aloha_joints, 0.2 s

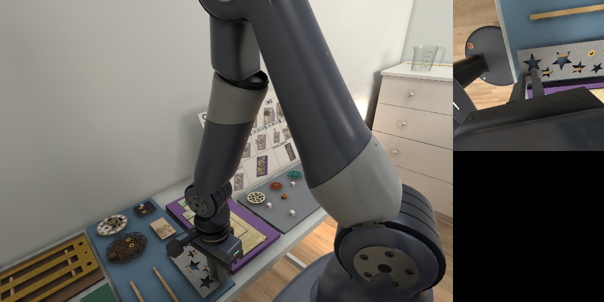R joints -23 36 124 0 20 102, 317 108 31, 0 0 -100, 98 19 0, 15. Torso joints 513. Base. Camera -15 310 537, 71 -54 -46, -63 -77 -7
[-0.396, 0.629, 2.161, 0.002, 0.350, 1.777, 0.14, 0.513, 0.000, 0.000, 0.000]

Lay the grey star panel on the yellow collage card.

[-0.396, 0.629, 2.161, 0.002, 0.350, 1.777, 0.00, 0.513, 0.000, 0.000, 0.000]
